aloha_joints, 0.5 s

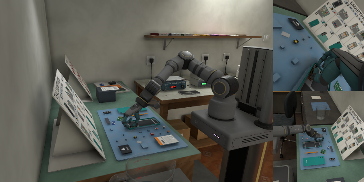R joints 71 64 77 113 -106 37 55, 547 -48 12, 9 1 -100, 99 7 9, 5, tips 15 27 91, 15 53 92, 5 36 62. Torso joints 524. Base. Camera 804 749 452, -32 -90 -30, -94 33 1
[1.239, 1.122, 1.339, 1.979, -1.850, 0.641, 0.955, 0.07, 0.015, 0.027, 0.091, 0.015, 0.053, 0.092, 0.005, 0.036, 0.062, 0.524, 0.000, 0.000, 0.000]

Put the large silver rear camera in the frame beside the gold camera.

[1.239, 1.122, 1.339, 1.979, -1.851, 0.641, 0.955, 0.00, 0.014, 0.030, 0.089, 0.015, 0.046, 0.090, 0.005, 0.037, 0.062, 0.524, 0.000, 0.000, 0.000]
